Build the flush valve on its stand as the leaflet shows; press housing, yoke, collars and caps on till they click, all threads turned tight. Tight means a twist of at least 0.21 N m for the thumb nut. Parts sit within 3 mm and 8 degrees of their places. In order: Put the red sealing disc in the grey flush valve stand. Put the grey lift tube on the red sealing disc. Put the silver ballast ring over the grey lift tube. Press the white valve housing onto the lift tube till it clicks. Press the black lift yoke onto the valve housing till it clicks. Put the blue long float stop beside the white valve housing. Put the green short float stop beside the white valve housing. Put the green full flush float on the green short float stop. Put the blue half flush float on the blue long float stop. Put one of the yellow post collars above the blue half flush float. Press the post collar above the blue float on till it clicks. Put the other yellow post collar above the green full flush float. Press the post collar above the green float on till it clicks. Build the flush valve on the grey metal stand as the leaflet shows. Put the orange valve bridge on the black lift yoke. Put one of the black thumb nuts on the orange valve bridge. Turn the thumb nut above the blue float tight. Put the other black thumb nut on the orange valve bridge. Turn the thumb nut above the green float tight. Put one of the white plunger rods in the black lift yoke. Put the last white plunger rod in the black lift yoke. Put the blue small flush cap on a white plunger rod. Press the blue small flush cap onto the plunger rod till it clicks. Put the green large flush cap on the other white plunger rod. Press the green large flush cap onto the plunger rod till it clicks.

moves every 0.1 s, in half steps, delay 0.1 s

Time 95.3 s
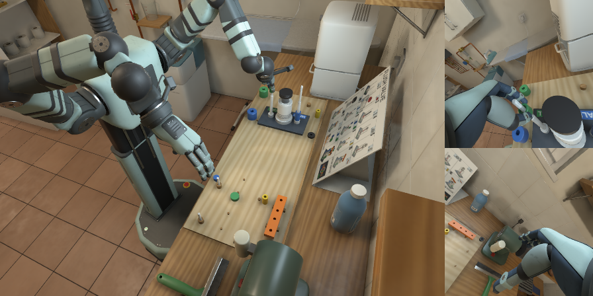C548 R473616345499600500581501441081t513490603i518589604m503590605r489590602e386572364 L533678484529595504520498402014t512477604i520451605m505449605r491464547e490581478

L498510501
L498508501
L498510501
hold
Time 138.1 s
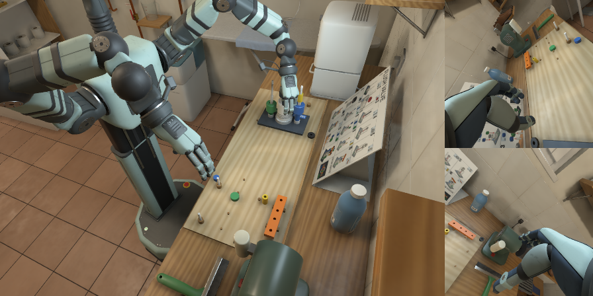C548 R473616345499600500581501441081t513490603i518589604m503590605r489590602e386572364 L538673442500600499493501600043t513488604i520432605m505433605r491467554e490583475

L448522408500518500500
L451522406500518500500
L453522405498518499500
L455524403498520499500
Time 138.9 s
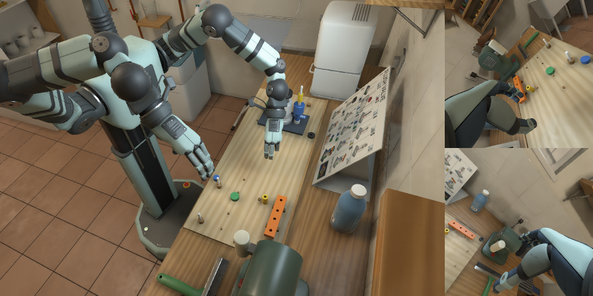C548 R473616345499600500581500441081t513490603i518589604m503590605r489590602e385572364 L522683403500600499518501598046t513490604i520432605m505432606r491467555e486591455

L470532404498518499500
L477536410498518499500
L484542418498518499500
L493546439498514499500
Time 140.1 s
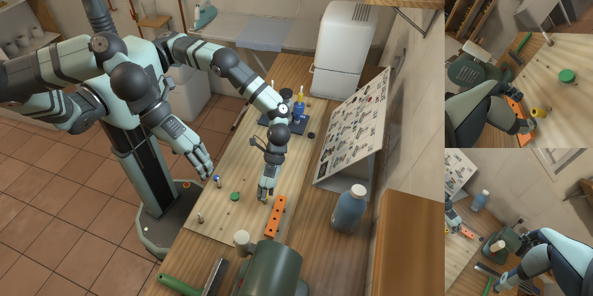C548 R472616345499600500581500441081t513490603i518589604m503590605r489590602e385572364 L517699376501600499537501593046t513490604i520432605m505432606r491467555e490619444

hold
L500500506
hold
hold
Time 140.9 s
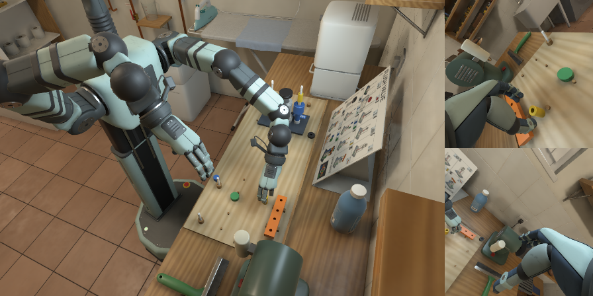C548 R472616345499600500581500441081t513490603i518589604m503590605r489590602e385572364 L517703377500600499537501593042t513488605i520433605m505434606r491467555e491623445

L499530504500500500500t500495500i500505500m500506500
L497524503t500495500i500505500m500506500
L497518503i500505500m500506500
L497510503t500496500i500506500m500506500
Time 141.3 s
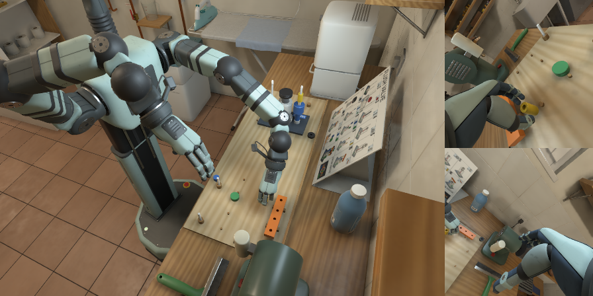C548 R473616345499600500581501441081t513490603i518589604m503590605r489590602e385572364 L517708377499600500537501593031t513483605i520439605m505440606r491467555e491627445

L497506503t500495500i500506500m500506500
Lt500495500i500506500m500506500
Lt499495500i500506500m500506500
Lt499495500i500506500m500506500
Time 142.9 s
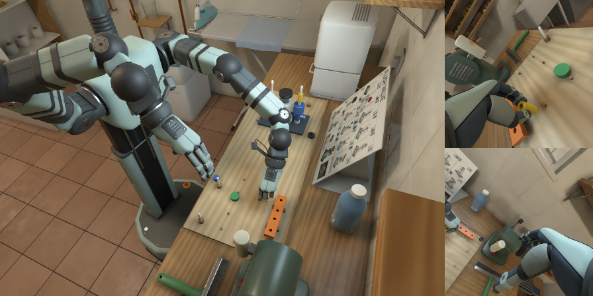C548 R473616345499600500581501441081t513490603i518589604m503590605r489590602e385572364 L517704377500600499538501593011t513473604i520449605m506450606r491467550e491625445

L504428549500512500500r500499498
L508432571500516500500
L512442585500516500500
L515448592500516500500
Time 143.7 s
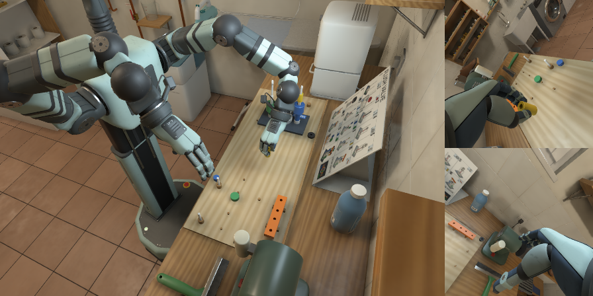C548 R473616345499600500581501441081t513490603i518589604m503590605r489590602e385572364 L522680408500600497557502582011t513473604i520449605m506450605r491465547e493600457

L513464598500516500500e519470564
L512464600500516500500e521468577
L513466598499516502500e518478574
L515466598500518500500e516484572
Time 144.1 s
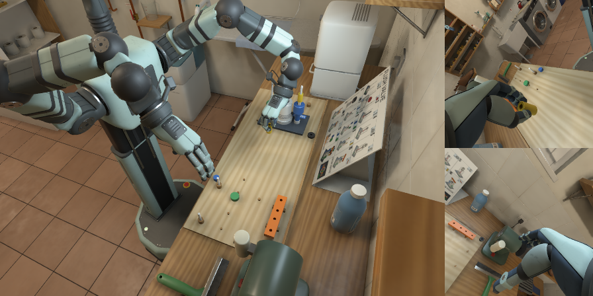C548 R473616345499600500581500441081t513490603i518589604m503590605r489590602e385572364 L525671431500600496567503574011t513473604i520449605m506450605r491465547e496591473

L514466600500518500500e513488570
L515466598500516500500e510490574
L513468598500516500500e509494576
L512466600500516500500e506498579
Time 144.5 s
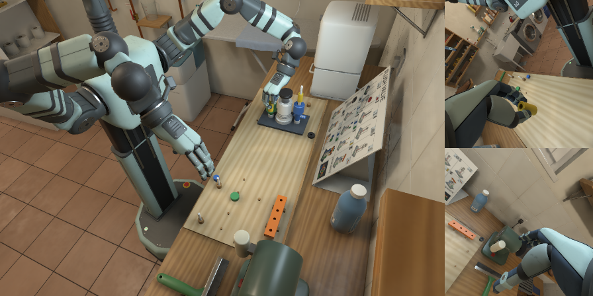C548 R473616345499600500581501441081t513490603i518589604m503590605r489590602e385572364 L528665449500600496575503566011t513473604i520449605m506450605r491465547e497588485

L513468598500516500500e504504578
L513470596501516498500
L513472591501516498500
L511476583502514501500
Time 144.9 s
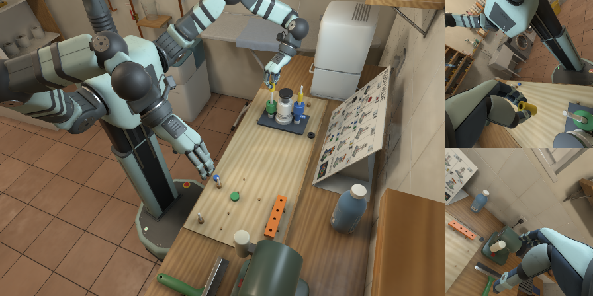C548 R473616346499600500581500441081t513490603i518589604m503590605r489590602e385572364 L531659470501600495583502556011t513473604i520449605m506450605r491465547e497587501

L508486565502510501500
L504494549
L500498527
hold
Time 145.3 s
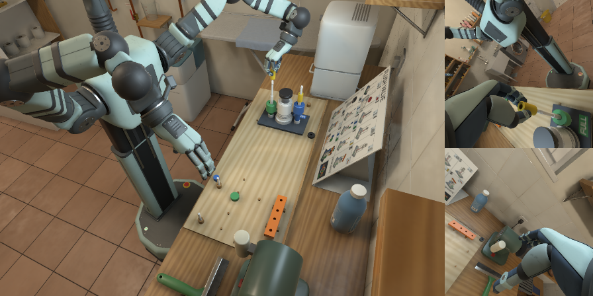C548 R473616346499600500581500441081t513490603i518589604m503590605r489590602e386572364 L533657483500600495586502551011t513473604i520449605m506450605r491465547e497591513

Lm499512494r500499499
hold
hold
hold
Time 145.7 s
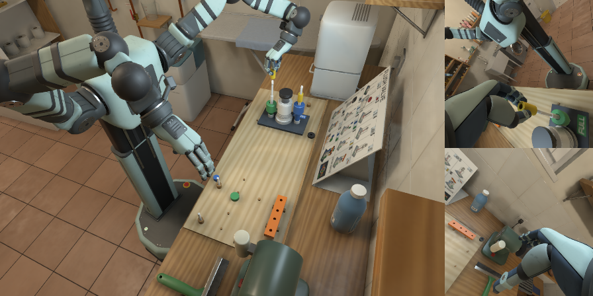C548 R473616345499600500581501441081t513490603i518589604m503590605r489590602e386572364 L533657483500600496586502551011t513473604i520449605m505450605r491464547e497591514

L494498498
hold
L495498496
hold
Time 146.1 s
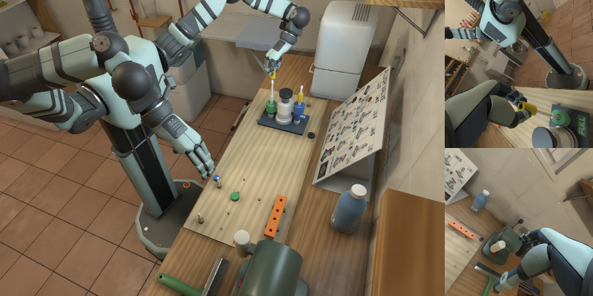C548 R473616346499600500581500441081t513490603i518589604m503590605r489590602e386572364 L533657483500600496586502551011t513473604i520449605m505450605r491464546e497591513

hold
hold
L495502503497502503500
L497504503496502505500
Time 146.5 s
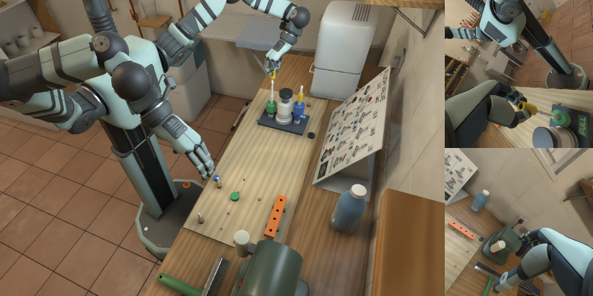C548 R473616346499600500581500441081t513490603i518589604m503590605r489590602e386572364 L533657483500600496586502551011t513473604i520449605m505450605r491464546e497591513

L497508503497500503500
L496510501
L496512499
L497510497
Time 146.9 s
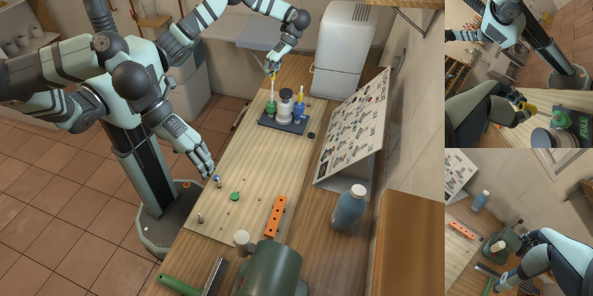C548 R473616346499600500581500441081t513490603i518589604m503590605r489590602e386572364 L533659483498600493586505551011t513473604i520449605m505450605r491464546e498593515

L496506499
hold
hold
hold
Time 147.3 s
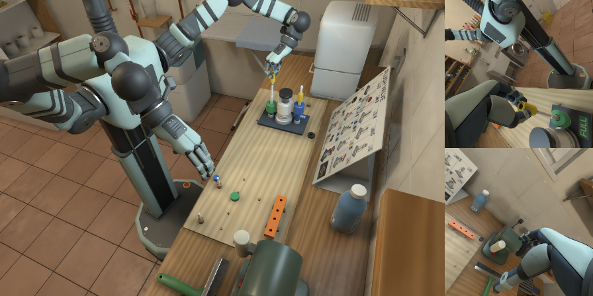C548 R473616346499600500581501441081t513490603i518589604m503590605r489590602e386572364 L533660483498600493586505551011t513473604i520449605m505450605r491464546e499594514

L496516501
L496534501e507502477
L496548501
L496552501
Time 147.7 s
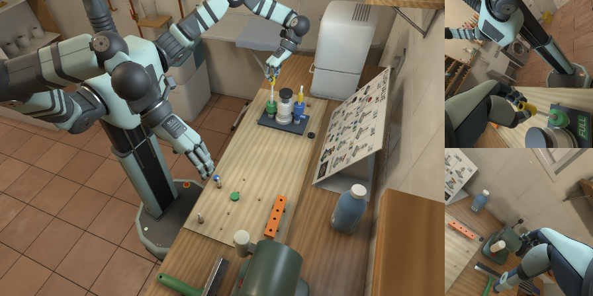C548 R473616346499600500581500441081t513490603i518589604m503590605r489590602e386572364 L533665483498600493586505551011t513473604i520449605m505450605r491464546e499594512

L496548501
L496538501
L496530501
L496524501
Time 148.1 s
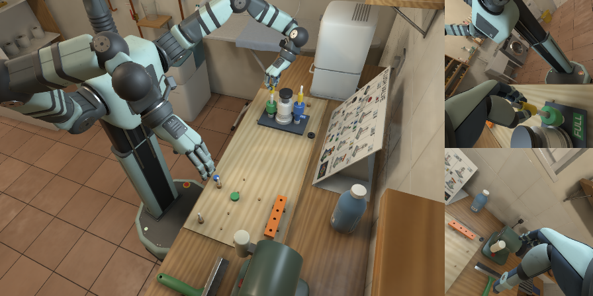C548 R473616346499600500581501441081t513490603i518589604m503590605r489590602e385572364 L533675483498600494586505551011t513473604i520449605m505450605r491464546e502597506

L496514501
hold
hold
hold
Lt501490497i499506498m500506497
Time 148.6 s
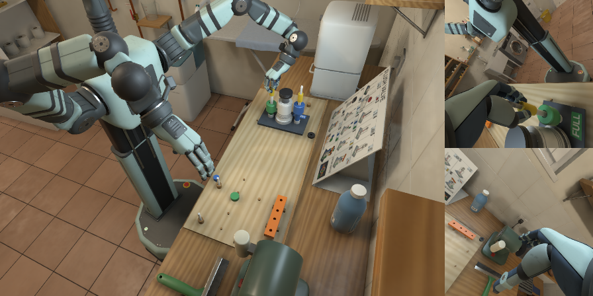C548 R473616345499600500581500441081t513490603i518589604m503590605r489590602e385572364 L533677483498600494586505551011t513473604i520449605m505450605r491464546e503598505

L496496501t501500500i500501500m500501500
L496494501t500501500i500499500m500499500
L496490501
L498480501505500497500t500500499i500499500m500499500
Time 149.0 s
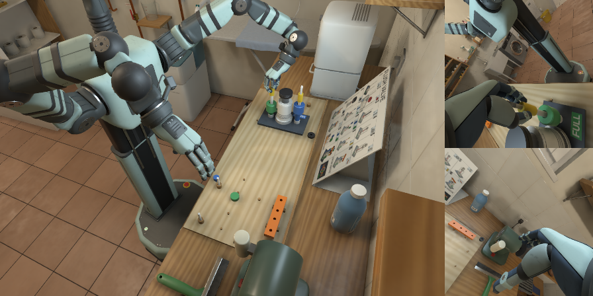C548 R473616346499600500581501441081t513490603i518589604m503590605r489590602e385572364 L533677483498600494586505551015t512475604i520448605m505449606r491464546e503598505

L498474501507500496500t500501500i500499500m500499500
L496478501507500498500t500505500i500495500m500495500
L496488499i499494500m500494499r500501504
Lt500503501i500496500m500494499
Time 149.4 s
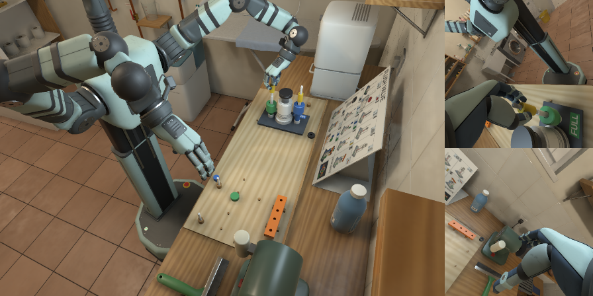C548 R473616346499600500581500441081t513490603i518589604m503590605r489590602e385572364 L533673483499600498586502551020t512477604i520445605m505445606r491464546e501595504

Lt500501500m500498499r500501504
Lr500501505
L496498501501500498500
Lr500501504
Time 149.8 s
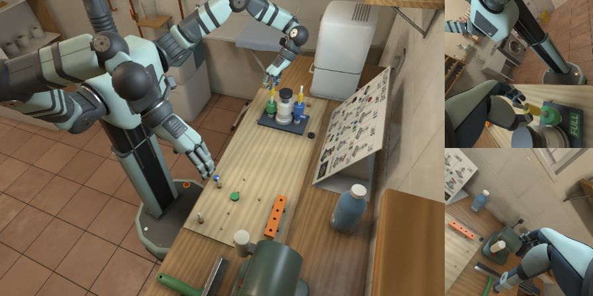C548 R473616346499600500581501441081t513490603i518589604m503590605r489590602e386572364 L533673483499600498586502551025t512479604i520442605m505442605r491465552e501595504

hold
Lt500499500i500502500m500501500
L494498498t500496500i500506500m500504500
hold
Lt500496500i500506500m500504500
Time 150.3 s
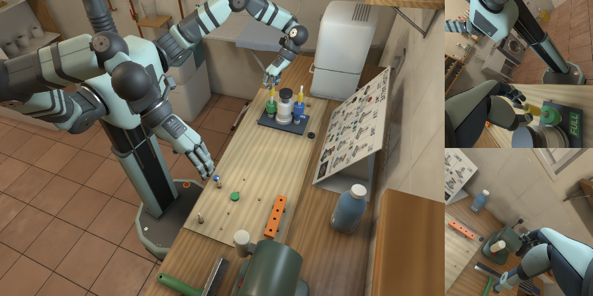C548 R473616346499600500581500441081t513490603i518589604m503590605r489590602e386572364 L533673483500600498586501551023t512478604i520444605m505443605r491466555e501594503

Lt500496500i500504500m500504500
L496500499m500504500
Lt500497500m500504500
L496502499t501496499i499503499m500501499
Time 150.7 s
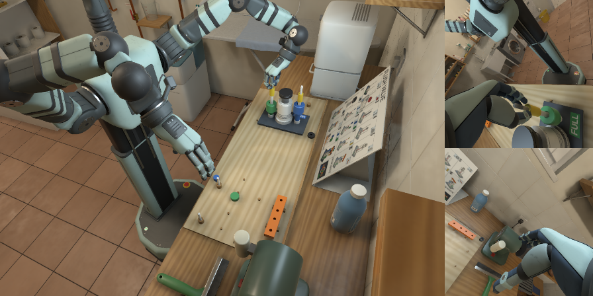C548 R473616346499600500581500441081t513490603i518589604m503590605r489590602e385572364 L533673483500600498586501551012t512474604i520450606m505448605r491466555e501594503

L496504501t502484495i498509497m500507497r500500498
L496508501t500499500i499500500m500500501r500500501
L496510499t500494498i499503499m500503499r500500499
L496516499t500498500i500501500m500499501r500500499
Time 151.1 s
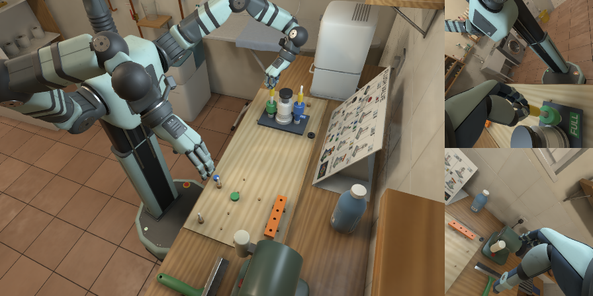C548 R473616346499600500581500441081t513490603i518589604m503590605r489590602e386572364 L533674483500600498586501551004t513469603i519453605m505453604r491466555e502595502

L498522499t500497499r500500498
L498524499m500499501r500500498
L498526499t501495498i500501499r500500498
L499530502t501494498i500502499m500500501r500500498
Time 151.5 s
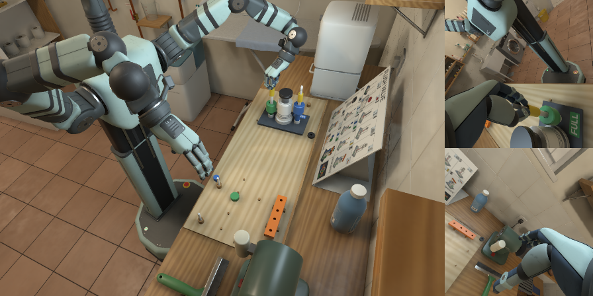C548 R472616346500600500581500441081t513490603i518589604m503590605r489590602e386572364 L533674483501600498586500551004t513470603i519454604m505454603r491466553e502595502

L499534502t501492498r500499498
Lt501491498m500500501
L501534502t501490497i499503499m500501500
Lt501488497
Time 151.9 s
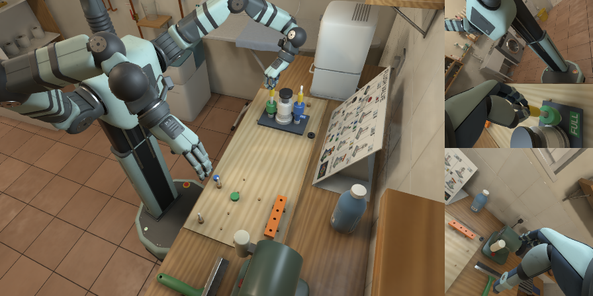C548 R472616345500600500581500441081t513490603i518589604m503590605r489590602e386572364 L532674483502600498586499551004t513471603i520454604m505454602r491465551e502595501

Lt501487496i499504499
Lt501487496m500502500
Lt502486496i499505499
L500532500t502485495i499506498m500502499
L499522502t502484494m500502499
L499510502t502483494i499507498m500503499r500500499
L499500502t502482493i498507497e496496513
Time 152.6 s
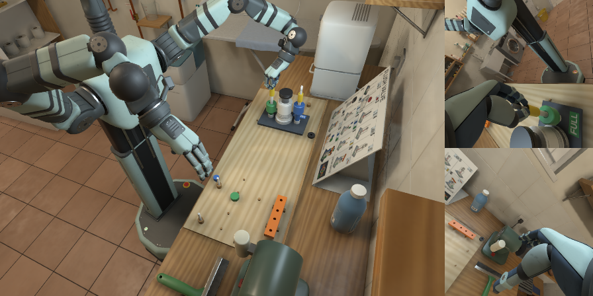C548 R472616345500600500581500441081t513490603i518589604m503590605r489590602e386572364 L533674483501600498586500551002t513470603i520454604m505456602r491465551e502595501

L498492501t502481493i498508497r500499498e494490515
L496492501t501484494i498509497m500504499
Lt500491497i499507498m500502499r500499498
Lt499496499i499506498m500501500
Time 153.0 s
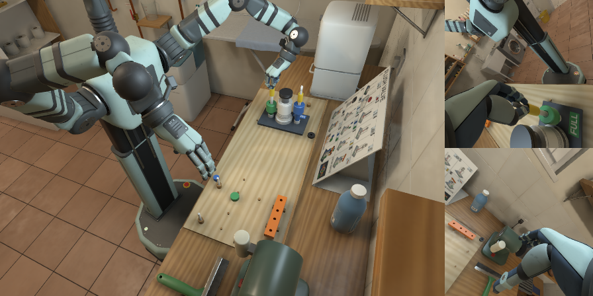C548 R473616346499600500581501441081t513490603i518589604m503590605r489590602e386572365 L533674483500600498586501551000t514466603i520452605m505455604r491464549e501594503

Lt499498500i499505499m499500500r500500498
Lt499498499i499502499m500499500r500500499
Lt500498500i500498501m500500499r500500501
L496496499t501499500i501497501r500500501
Li501497501
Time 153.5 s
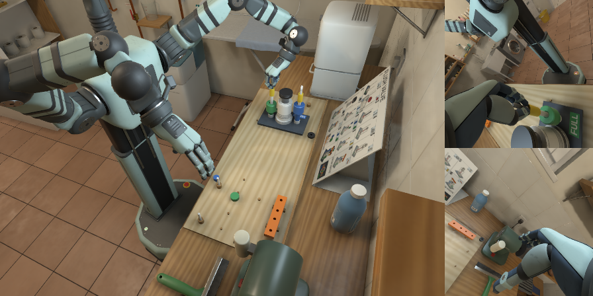C548 R473616346499600500581500441081t513490603i518589604m503590605r489590602e385572365 L533673483500600498586501551002t513468604i520455605m505453604r491464547e501593503

L494496498t500500499i501497500m500499500
Lt500501499
Lt500503499i500496500m500496501
Lt499507500i500492500m500493501r500501502
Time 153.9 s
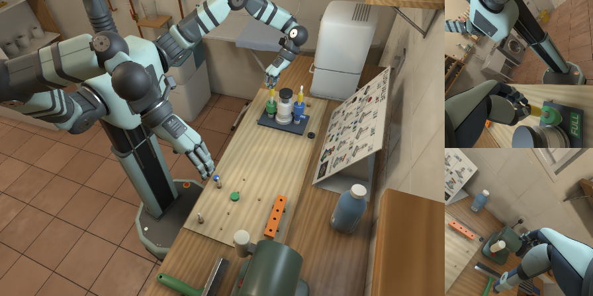C548 R473616346499600500581500441081t513490603i518589604m503590605r489590602e386572365 L533673483500600498586501551005t514470604i521451605m505453603r491464548e500593503

L498502499t499512500i499489500m500489501r500501504
L496510499t499510501m500490501r500502505
L496518501r500501505
L496520501r500501504
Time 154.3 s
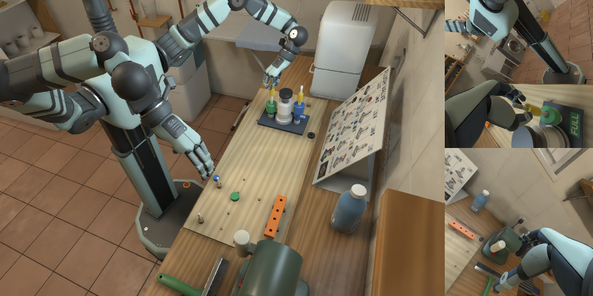C548 R473616346499600500581500441081t513490603i518589604m503590605r489590602e386572365 L533674483500600498586501551026t513480604i520441605m505442605r491466552e501594503

L496520499m500498500
hold
hold
L496500501
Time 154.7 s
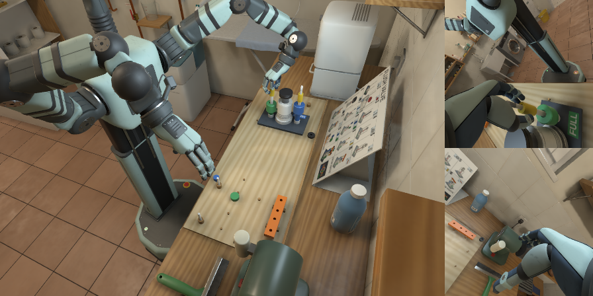C548 R473616346499600500581501441081t513490603i518589604m503590605r489590602e386572365 L533678483500600498586501551030t513482604i520440605m505439605r491466555e502595501

hold
Lt500498500i500502500m500501500
Lt500495500i500505500m500504500
L498498501
Lt500496500i500505500m500504500
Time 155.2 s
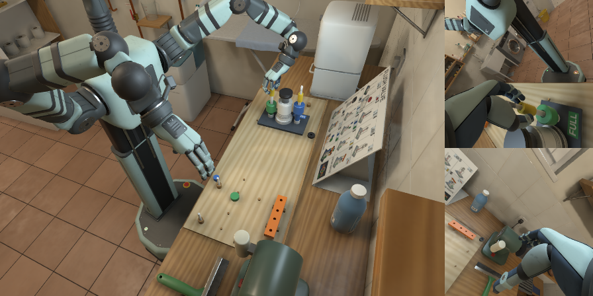C548 R473616346499600500581500441081t513490603i518589604m503590605r489590602e385572365 L533678483500600498586501551027t513480604i520441605m505440605r491466555e502595501

Lt500496500i500505500m500504500
Li500505500m500504500
Lt500497500i500505500m500504500
Lt500501500i500505500m500504500
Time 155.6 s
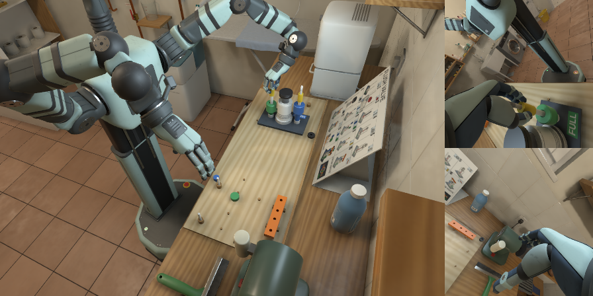C548 R473616346499600500581500441081t513490603i518589604m503590605r489590602e386572365 L533678483500600498586501551016t513475604i520448605m505446605r491466555e502595501

Li500501500m500504500
L496496501t500496499i499503499m500501500
L498494501t501485496i499507498m500504498r500500499
L498494501t502480493i498509496m500507496r500500497
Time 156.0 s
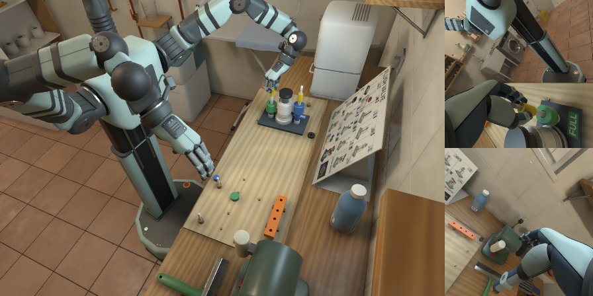C548 R473616346499600500581500441081t513490603i518589604m503590605r489590602e386572365 L533677483500600498586501551015t513476604i520449606m505448606r491466555e502595501

L496492499t502481493i498510496m500508496
Lt501481492i498512495m499510495
Lt501479492i498513495m499511495r500500498
Lt501478491r500500498
Lt501477491i497514495m500512495r500500498
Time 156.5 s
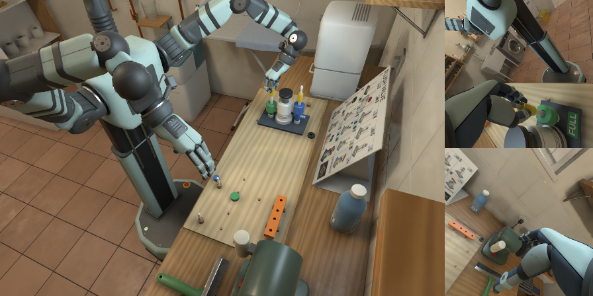C548 R473616346499600500581501441081t513490603i518589604m503590605r489590602e385572365 L533677483500600498586501551011t514473604i520450605m504448605r491466552e502595502

L496494499r500500498
L496498499
L496500499m500512494r500499498
L496500499
hold
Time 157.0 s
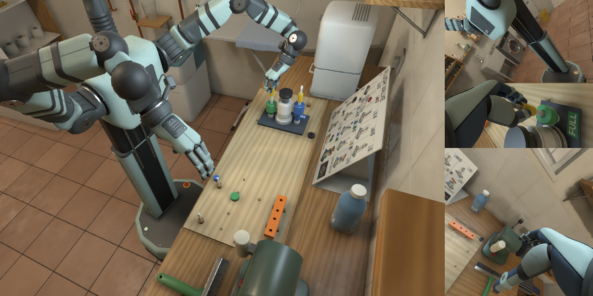C548 R473616346499600500581500441081t513490603i518589604m503590605r489590602e385572364 L533677483500600498586501551011t514473604i519450606m505449605r491466549e502595501

hold
Lt500488496i499507497m499506497
L496498499t499500500i500501500m499500500
L496496499t500501500i500499500m500499500
L496494499
L499484498502496501500t500500499i500499500m501499500
L501472496502492501500i500499500m500499500
